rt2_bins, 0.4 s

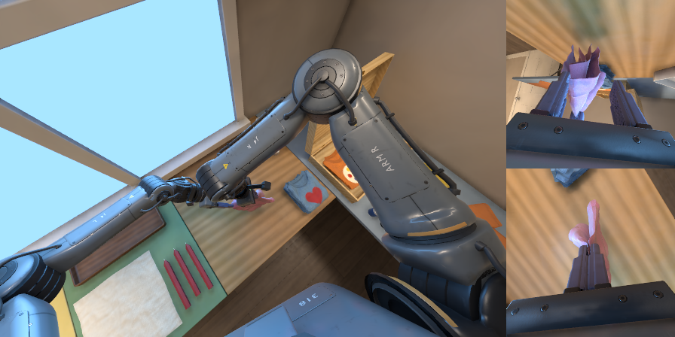R 361 -94 202, -8 -33 -94, -98 22 0, 3. L 406 -6 154, -27 -69 -67, 93 -37 0, 58. Base. Head -25 67. Camera 213 -25 846, 36 -17 -92, -42 -91 0

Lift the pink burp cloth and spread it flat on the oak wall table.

0 127 128 128 128 128 177 255 132 139 132 126 129 124 97 128 128 128 128 128
